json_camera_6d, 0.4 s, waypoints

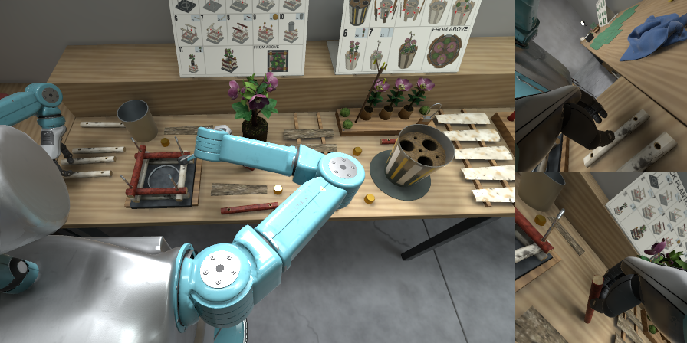R -92 -58 810, 15 47 87, -3 -88 48, 12, tips 15 34 124, 21 63 126, 5 58 123. L -605 -18 849, 0 55 84, -6 -83 55, 27, tips 15 -26 124, 22 -68 125, 4 -68 125. Base. Camera 787, -1 -51 -86
{"right": {"position": [-0.092, -0.058, 0.810], "rotation": [-0.988, 0.098, 0.117, -0.031, -0.877, 0.480], "gripper": 0.012, "thumb": [0.015, 0.034, 0.124], "index": [0.021, 0.063, 0.126], "middle": [0.005, 0.058, 0.123]}, "left": {"position": [-0.605, -0.018, 0.849], "rotation": [-0.998, 0.048, -0.028, -0.055, -0.834, 0.549], "gripper": 0.027, "thumb": [0.015, -0.026, 0.124], "index": [0.022, -0.068, 0.125], "middle": [0.004, -0.068, 0.125]}, "base": [0.000, 0.000, 0.000]}

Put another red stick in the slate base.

{"right": {"position": [-0.121, -0.039, 0.844], "rotation": [-0.996, 0.067, 0.067, -0.027, -0.879, 0.475], "gripper": 0.000, "thumb": [0.017, 0.045, 0.121], "index": [0.020, 0.052, 0.123], "middle": [0.005, 0.058, 0.123]}, "left": {"position": [-0.604, -0.018, 0.849], "rotation": [-0.998, 0.048, -0.028, -0.055, -0.834, 0.549], "gripper": 0.027, "thumb": [0.015, -0.026, 0.124], "index": [0.021, -0.068, 0.125], "middle": [0.004, -0.068, 0.125]}, "base": [0.000, 0.000, 0.000]}
